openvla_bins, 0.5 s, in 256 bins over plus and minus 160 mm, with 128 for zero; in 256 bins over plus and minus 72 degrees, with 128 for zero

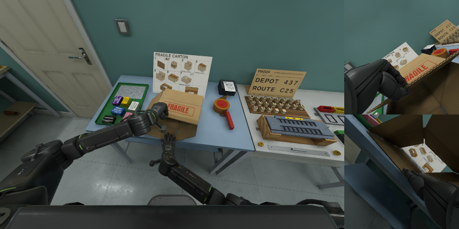R -31 210 737, 0 41 91, 2 -91 41, 26, tips 47 87 62, 24 122 80, 8 131 83, -14 123 80, -34 104 71. L -26 -4 606, 29 28 91, -28 94 -20, 0, tips 14 -21 104, 17 -32 102, 4 -35 103, -11 -39 102, -23 -40 92. Base. Head 0 52. Camera 1530, 0 -61 -79

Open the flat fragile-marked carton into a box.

157 136 121 129 136 138 34 128 128 128 126 128 129 125 126 130 128 127 129 128 128 128 61 111 137 129 134 127 0 128 128 127 128 128 128 128 128 128 128 128 128 128 128 128 128 128 128 128 128
